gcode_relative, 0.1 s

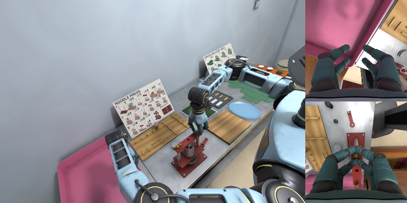R 381 -7 226, -1 0 -100, -96 28 1, 0, tips 18 -8 130, 19 5 130, -19 8 131, -19 -5 130. L 564 330 175, 0 0 -100, 18 -98 0, 28, tips 18 22 131, 19 -22 131, -19 -23 131, -19 23 131. Base. Camera 161 458 832, 59 -53 -61, -75 -64 -17

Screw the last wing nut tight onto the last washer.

T1 G91 G1 X0.0 Y0.0 Z0.0 A0.0 B0.0 C-12.1 S0.0
T2 G91 G1 X0.0 Y0.0 Z0.0 A0.0 B0.0 C0.0 S28.5
